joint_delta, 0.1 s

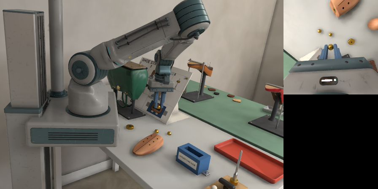R joints 28 57 74 133 -74 57 0, 373 180 137, 0 0 -100, -100 -9 0, 19. Torso joints 554. Base. Camera 104 -886 555, 16 93 -32, 99 -14 9

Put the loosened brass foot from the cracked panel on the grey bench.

R510525405503418446685481 T501 B500500500
